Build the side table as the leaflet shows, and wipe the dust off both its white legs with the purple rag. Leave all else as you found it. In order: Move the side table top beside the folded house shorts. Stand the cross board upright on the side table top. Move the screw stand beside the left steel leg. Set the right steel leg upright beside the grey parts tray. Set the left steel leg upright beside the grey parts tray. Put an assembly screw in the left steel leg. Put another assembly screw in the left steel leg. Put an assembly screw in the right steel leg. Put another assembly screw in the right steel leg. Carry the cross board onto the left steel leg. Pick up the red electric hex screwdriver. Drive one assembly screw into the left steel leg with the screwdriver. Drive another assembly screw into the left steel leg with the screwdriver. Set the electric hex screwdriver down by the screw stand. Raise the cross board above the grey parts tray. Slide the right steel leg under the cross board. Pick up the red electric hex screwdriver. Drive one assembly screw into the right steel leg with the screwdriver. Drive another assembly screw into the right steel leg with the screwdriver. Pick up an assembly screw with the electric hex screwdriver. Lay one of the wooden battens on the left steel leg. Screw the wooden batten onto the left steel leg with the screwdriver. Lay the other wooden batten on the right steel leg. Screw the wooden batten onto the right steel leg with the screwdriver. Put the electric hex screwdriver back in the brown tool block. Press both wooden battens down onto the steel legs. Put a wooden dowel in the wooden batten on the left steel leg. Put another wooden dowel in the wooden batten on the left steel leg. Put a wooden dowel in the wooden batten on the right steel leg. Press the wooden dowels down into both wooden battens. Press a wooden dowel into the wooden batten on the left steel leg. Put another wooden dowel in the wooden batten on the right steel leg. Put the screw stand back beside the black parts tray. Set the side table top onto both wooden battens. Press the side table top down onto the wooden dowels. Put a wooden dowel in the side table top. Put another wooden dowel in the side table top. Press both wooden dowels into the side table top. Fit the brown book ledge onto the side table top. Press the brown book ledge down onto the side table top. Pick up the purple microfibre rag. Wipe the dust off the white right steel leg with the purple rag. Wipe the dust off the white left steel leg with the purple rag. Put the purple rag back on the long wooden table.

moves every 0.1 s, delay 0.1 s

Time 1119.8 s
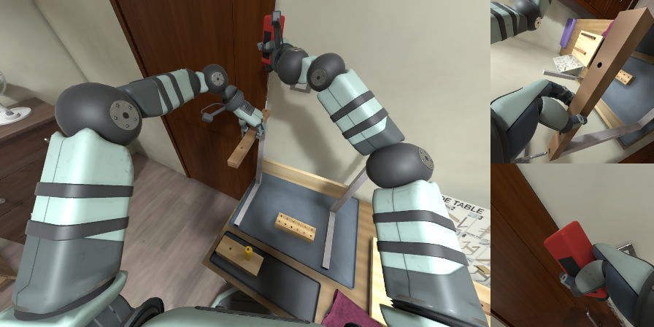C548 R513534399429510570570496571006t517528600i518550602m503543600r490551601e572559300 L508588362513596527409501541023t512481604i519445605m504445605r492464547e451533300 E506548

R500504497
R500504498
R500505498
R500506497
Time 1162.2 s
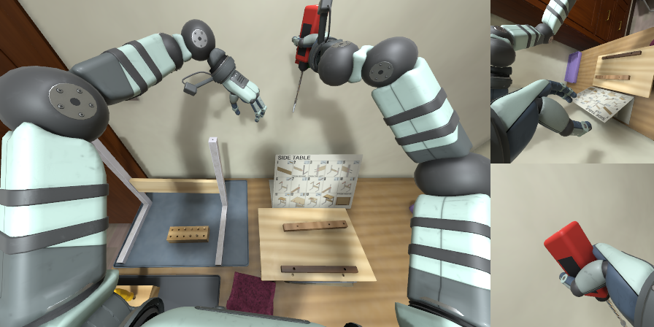C548 R535528386438510577578497563006t516528600i516550602m504543601r490550601e595556290 L503566357513596526409501543050t513493604i520430605m505429605r492466555e450527296 E506548

B507441441
B507445445
B507449449
B506454453
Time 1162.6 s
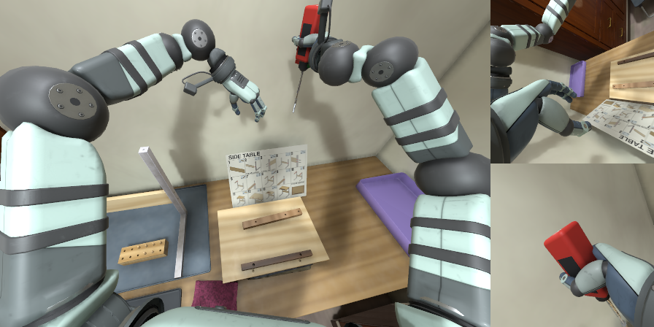C548 R535528386437510577578497563006t516528600i516550602m504543601r490550601e592556291 L503566357513596526409501543050t513493604i520430605m505429605r492466555e448527296 E506548

B506459459
B505466465
B504473472
B503480479
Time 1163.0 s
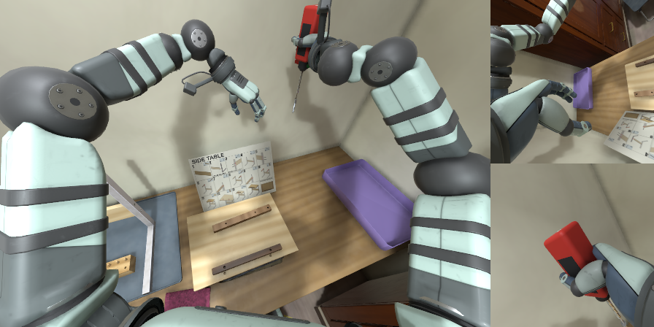C548 R535528386437510577578497563006t516528600i516550602m504543601r490550601e588556292 L503566357513596527409501542050t513493604i520430605m505429605r492466555e443527295 E506548

B503486487
B501494494
hold
hold
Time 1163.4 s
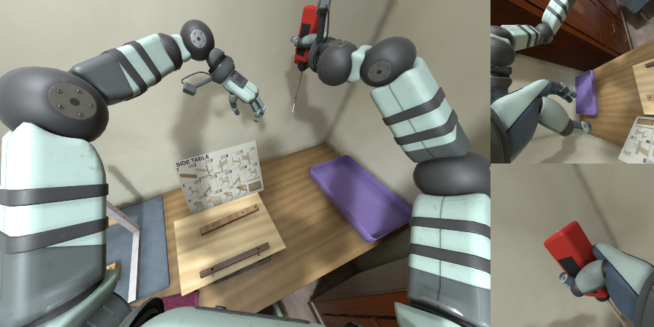C548 R535528386437510577578497563006t516528600i516550602m504543601r490550601e588556293 L503566357513596527409501542050t513493604i520430605m505429605r492466555e443527296 E506548

hold
hold
hold
R502499498 L501504496500501500500t500498500
